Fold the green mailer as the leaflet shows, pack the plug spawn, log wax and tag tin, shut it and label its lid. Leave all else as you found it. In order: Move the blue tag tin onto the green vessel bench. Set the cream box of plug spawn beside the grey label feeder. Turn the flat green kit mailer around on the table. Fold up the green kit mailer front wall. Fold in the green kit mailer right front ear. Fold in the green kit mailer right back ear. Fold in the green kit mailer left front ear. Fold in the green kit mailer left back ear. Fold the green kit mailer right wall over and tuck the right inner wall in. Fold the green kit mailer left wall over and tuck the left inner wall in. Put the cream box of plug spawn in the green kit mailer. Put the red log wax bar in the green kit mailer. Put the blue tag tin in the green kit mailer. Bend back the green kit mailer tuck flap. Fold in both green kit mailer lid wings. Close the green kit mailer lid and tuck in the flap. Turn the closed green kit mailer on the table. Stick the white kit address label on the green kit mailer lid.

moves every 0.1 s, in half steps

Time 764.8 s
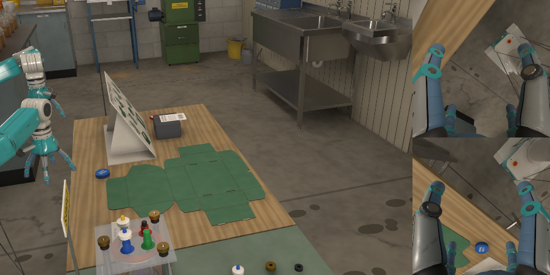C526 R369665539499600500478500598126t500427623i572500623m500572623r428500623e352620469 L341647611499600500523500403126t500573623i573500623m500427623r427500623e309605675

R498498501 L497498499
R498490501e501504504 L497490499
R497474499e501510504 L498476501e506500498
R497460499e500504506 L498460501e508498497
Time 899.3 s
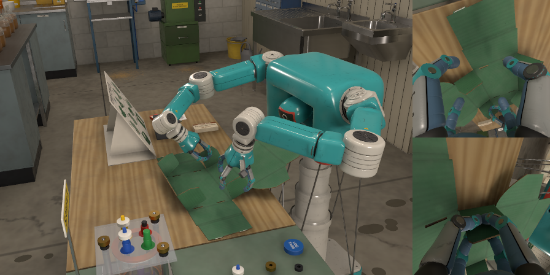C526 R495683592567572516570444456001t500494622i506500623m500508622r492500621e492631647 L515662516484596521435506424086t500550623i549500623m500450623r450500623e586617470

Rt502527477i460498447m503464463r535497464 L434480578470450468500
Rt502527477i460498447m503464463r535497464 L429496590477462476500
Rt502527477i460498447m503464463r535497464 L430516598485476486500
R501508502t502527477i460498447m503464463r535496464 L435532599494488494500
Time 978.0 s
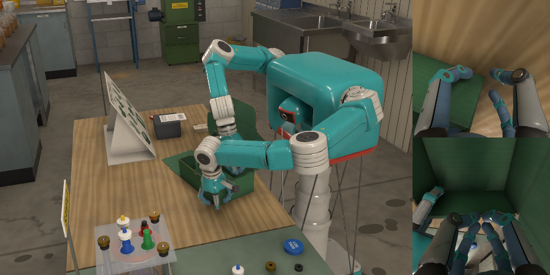C526 R518669544519597482596478483012t500487623i512500623m500512623r488500623e508594623 L503689527509597524508524403039t500526623i526500623m500474623r474500623e563624485

R422462569504500507500t500491500i510500500m500510500r490500500 L501442502
R415482572508500510500t500486500i515500500m500515500r485500500 L503442501
R412490570510500509500t500478500i522500500m500522500r478500500 L503442501
R412492570512500511500 L505444502t500497500i496500500m500503500r503500500
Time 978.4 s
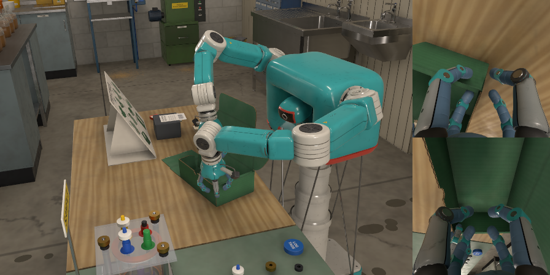C526 R499664559513598487597485482041t500472624i526500623m500526623r474500623e501588635 L503677527509597524508524403039t500526623i526500623m500474623r474500623e564618484

R410492571512500511500m500512500 L512454511494506502500t500489500i488500500m500511500r511500500
R412492569510500511500 L524468519489512506500t500489500i488500500
R410492571510500511500 L524484519489510506500t500488500i487500500m500512500r512500500
R412496570510500511500 L518494515491508505500t500495500i494500500m500510500
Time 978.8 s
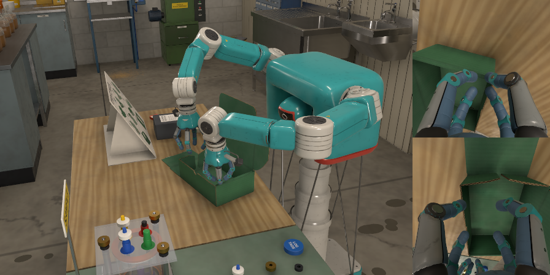C526 R480663575505600495598494481062t500462624i537500623m500538623r462500623e498588644 L507670530507598518501518402018t500515623i515500624m500483623r484500623e565613483

R420514568508500510500 L515498514492508503500t500496500i494500499m500505500
R433532563507500508500 L516498516492508503500t500498500i498500499m500503500r503500500
R459528542 L518498515494508502500t500493497i489500494m500509495r510500495
R485514518 L517498513495508504500t500498500i498500500m500502500r503500500
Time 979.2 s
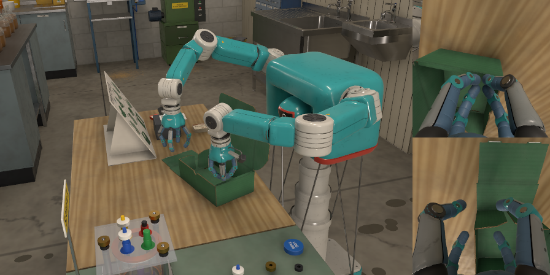C526 R465668588500600500598500481063t500462624i538500623m500538623r462500623e494591651 L510670533506599513495513401007t500510623i510500622m500490623r490500623e565612483

R498508505 L517496513493508504500t500494497i491500496m500510495r509500495
R499508504 L516496516493508504500t500501501i502500502m500499501r499500502
R498508507 L516498516492508503500t500497499i496500498m500505498r505500498
R498508507 L517498513492508503500t500502501i502500501m500498501r498500501
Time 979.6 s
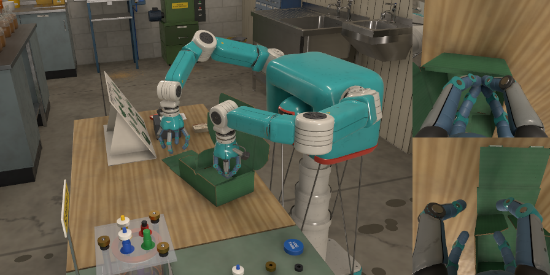C526 R464670589500600500598500481063t500462624i538500623m500538623r462500623e494592651 L513670535504600507489508401004t500509623i508500622m500491622r492500622e565610483

R498508505 L517498513493506504500t500500501m500499501r499500501
R498506505 L515498514493506504500
R498506505 L515496514493508504500
R498506507 L515496514492508503500
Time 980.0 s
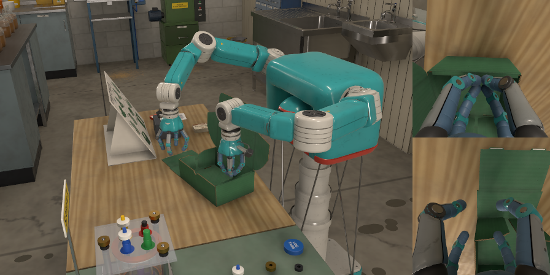C526 R463672590500600500598500481063t500462624i538500623m500538623r462500623e493593652 L516670538501600502483502401006t500509624i509500623m500490623r491500623e564609484

L511498509496504501500
hold
R502498499
hold
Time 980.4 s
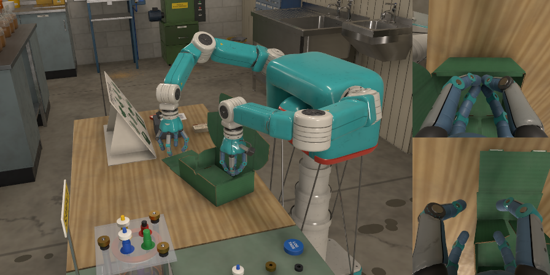C526 R463673591500600500598500481063t500462624i538500623m500538623r462500623e493593652 L517670539500600500481500402006t500509624i509500623m500490623r491500623e564609484

hold
hold
L503496501
R503496501 L503494503
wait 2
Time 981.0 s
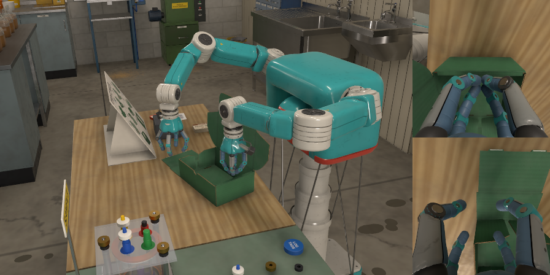C526 R463673591500600500598500481063t500462624i538500623m500538623r462500623e493593652 L518670539500600500481500402006t500509624i509500623m500490623r491500623e564609484

L503498501
hold
R503494503496496499500t500493500i507500500m500507500r493500500 L507502514492502494500
R506492511489488498500t500488500i512500500m500512500r488500500 L515508543473502482500
R508492516482480498500 L515520556462502475500
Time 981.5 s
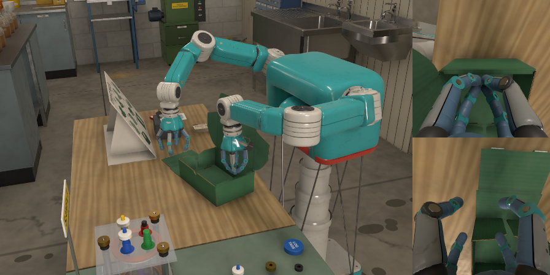C526 R464672592501600495599498487077t500454624i545500623m500545623r455500624e493593655 L520672545509599488480489403006t500509624i509500623m500490623r491500623e558608490

R509492520480478498500 L507540538467500478500
R512492517482478496500 L504544507478500486500
R512492515482478496500 L509524489490500495500
R508490518482478496500 L514504480
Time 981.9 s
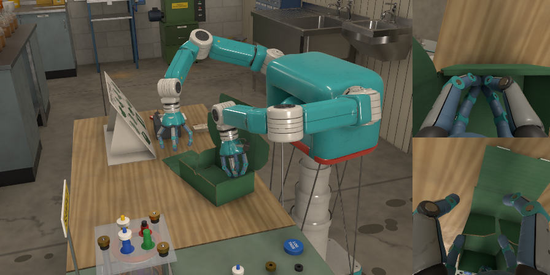C526 R466671596506598481600495505086t500450624i549500623m500549623r450500623e491593667 L521678546517595474478478405006t500509624i509500623m500490623r491500623e550611501

R508490518482478496500 L521496474
R510492516482478498500 L523498469
R510494516482478498500 L522498467
R508492518480478496500 L523498469
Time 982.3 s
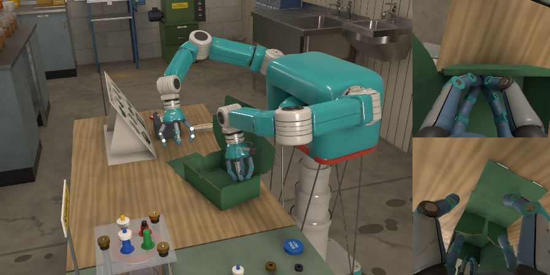C526 R468670599513594469597494522086t500450624i549500623m500549623r450500623e490596677 L526678539517595474478478405006t500509624i509500623m500490623r491500623e554610495

R508492518480478496500 L525498468
R510492518482478496500 L519494475i501500501
R510492516482478496500 L506488494
R508492516482478496500 L496474501505500502500
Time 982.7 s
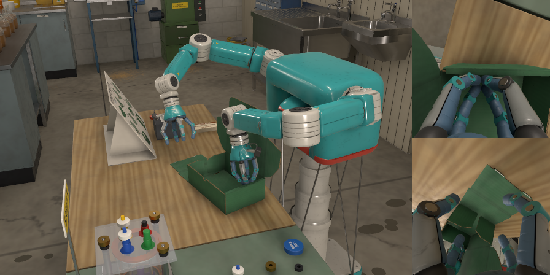C526 R470669602521589459592496539086t500450624i549500623m500549623r450500623e491601686 L528677535517595475478478405006t500509624i510500623m500490623r491500623e558609490

R508492518482478498500 L492456494518500511500
R510492518482478498500e502518525 L493454475530500519500
R512492515482478496500e505516526 L498470456536500524500
R506494513484484497500 L498486458531500521500
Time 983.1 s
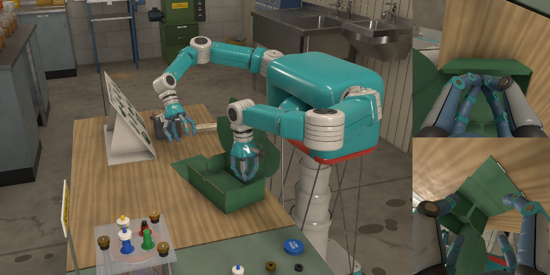C526 R472668605531582452585500553086t500450624i549500623m500549623r450500623e491605692 L526670529503600496480497402006t500509624i510500624m500490623r491500623e570607480

R503496508491492499500 L499494477515500512500
hold
hold
L502498499
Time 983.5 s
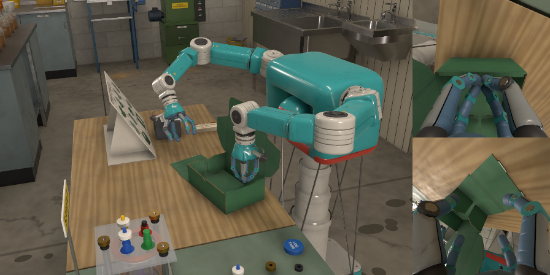C526 R472667606532581450584501555086t500450624i549500623m500549623r450500623e491607693 L526670528500600500480500402006t500509624i510500624m500490623r491500623e575607476

R503500501 L502502499500502500500
R506508504499502498500 L499512498500506500500
R506516506497502497500 L497516499500506500500
R506518506495502498500 L498514501500504500500
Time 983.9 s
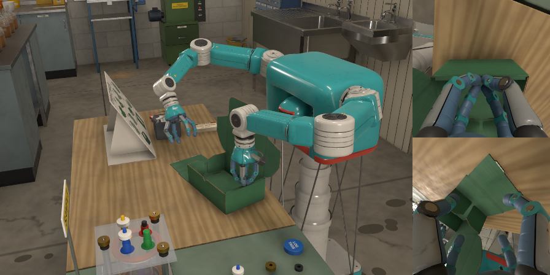C526 R473670607533579449584500554086t500450624i549500623m500549623r450500623e492608694 L525673527500600500477500403006t500509624i510500624m500490623r491500623e575609476

R506518506495502498500 L501512502
R506518506 L503510501
R506518504497504499500 L502512499
R506518504497504497500 L502516499
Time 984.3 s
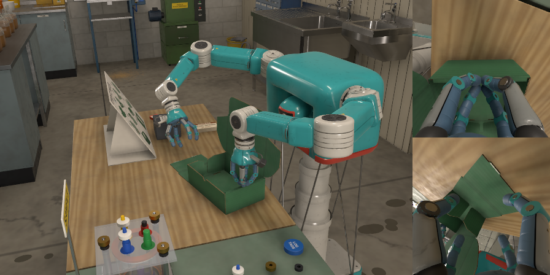C526 R474674607533578446585501553086t500450624i549500623m500549623r450500623e492611696 L525674528500600500477500403005t500509623i509500623m500490623r491500623e575610476

R506520504497502497500 L502518499503500501500t500501500
R502520499 L505518496507500502500
R501522496 L506518494510500503500i500500501
R501522496 L508518491510500503500
